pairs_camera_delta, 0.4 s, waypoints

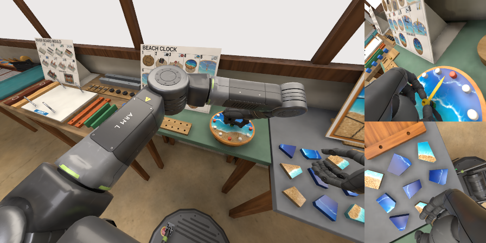R 404 103 342, -2 -19 98, 9 98 19, 20, tips 15 30 125, 21 65 125, 4 65 125, -13 65 121, -27 67 109. L 207 8 518, 3 63 77, 73 51 -44, 5, tips 19 -32 106, 19 -59 108, 6 -44 63, -10 -43 57, -22 -41 51. Base. Camera 1252, -7 -65 -75

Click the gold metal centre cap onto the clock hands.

R: position x=+0 y=+0 z=+0 grip=+1 thumb thumb_x=+0 thumb_y=+0 thumb_z=+0 middle middle_x=+0 middle_y=+0 middle_z=+0 ring ring_x=+0 ring_y=+0 ring_z=+0 little little_x=+0 little_y=+0 little_z=+0 | L: position x=-2 y=-9 z=-11 grip=+3 thumb thumb_x=-1 thumb_y=+1 thumb_z=+0 index index_x=-1 index_y=-4 index_z=+0 middle middle_x=+0 middle_y=+1 middle_z=+5 ring ring_x=+0 ring_y=+2 ring_z=+3 little little_x=+0 little_y=+1 little_z=+1 | base forward=+0 left=+0 turn_left=+0.0
